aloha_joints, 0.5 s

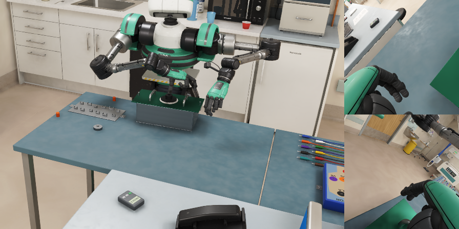R joints 71 13 -64 99 102 -72 -44, 325 161 987, -15 26 -96, -49 82 29, 96, tips 18 -22 119, 23 104 125, 6 104 125, -10 40 66, -21 40 59. L joints 70 95 -61 125 81 -54 19, 449 329 971, 1 1 -100, -96 27 0, 23, tips 15 -28 125, 24 -66 125, 6 -66 126, -10 -40 66, -22 -39 60. Torso joints 236. Base. Camera 2049 599 1750, -86 -24 -45, -30 95 6
[1.219, 1.659, -1.064, 2.189, 1.410, -0.946, 0.338, 0.24, 0.015, -0.028, 0.125, 0.024, -0.066, 0.125, 0.006, -0.066, 0.126, -0.010, -0.040, 0.066, -0.022, -0.039, 0.060, 1.230, 0.221, -1.112, 1.730, 1.784, -1.252, -0.769, 1.00, 0.018, -0.022, 0.119, 0.023, 0.104, 0.125, 0.006, 0.104, 0.125, -0.010, 0.040, 0.066, -0.021, 0.040, 0.059, 0.236, 0.000, 0.000, 0.000]

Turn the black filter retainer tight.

[1.219, 1.652, -1.064, 2.182, 1.409, -0.948, 0.336, 0.24, 0.015, -0.028, 0.124, 0.024, -0.066, 0.126, 0.006, -0.066, 0.126, -0.010, -0.040, 0.066, -0.021, -0.039, 0.060, 1.252, 0.121, -1.094, 1.508, 1.804, -1.283, -0.886, 0.98, 0.018, -0.005, 0.125, 0.023, 0.104, 0.125, 0.006, 0.104, 0.125, -0.010, 0.040, 0.066, -0.021, 0.040, 0.059, 0.236, 0.000, 0.000, 0.000]
